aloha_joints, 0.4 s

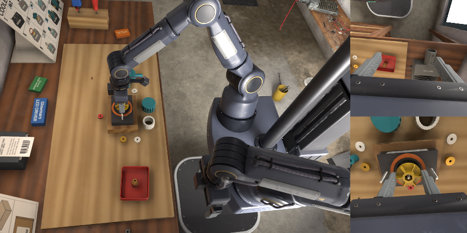R joints -12 40 -13 91 -15 52 10, 515 -204 107, 0 0 -100, -2 100 0, 51. L joints -27 -9 -8 115 -21 81 23, 296 217 299, 0 0 -100, 0 100 0, 110. Torso joints 514. Base. Camera 491 411 1013, -17 -51 -84, -99 12 12
[-0.470, -0.162, -0.143, 2.010, -0.358, 1.420, 0.407, 1.00, -0.204, 0.693, -0.230, 1.582, -0.262, 0.902, 0.173, 0.46, 0.514, 0.000, 0.000, 0.000]

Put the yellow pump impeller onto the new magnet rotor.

[-0.470, -0.161, -0.143, 2.010, -0.358, 1.420, 0.407, 1.00, -0.200, 0.699, -0.230, 1.582, -0.262, 0.896, 0.171, 0.37, 0.514, 0.000, 0.000, 0.000]
